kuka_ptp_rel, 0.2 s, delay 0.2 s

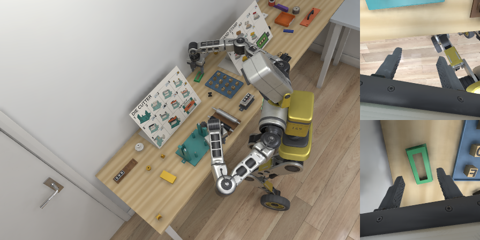R joints 89 40 -91 51 -89 87 -68, 579 -359 66, 1 0 -100, -98 19 0, 59. L joints 96 61 -79 133 -77 99 31, 310 209 152, 0 0 -100, -67 -74 0, 64. Torso joints 337. Base. Camera 45 900 1576, 30 -47 -83, -94 -27 -18

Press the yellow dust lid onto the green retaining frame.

R: PTP_REL {A1 -1.12, A2 -0.42, A3 -0.08, A4 -0.89, A5 -0.08, A6 -1.13, A7 -0.45}
L: PTP_REL {A1 -0.01, A2 -0.10, A3 -0.03, A4 -0.09, A5 -0.02, A6 0.01, A7 0.00}
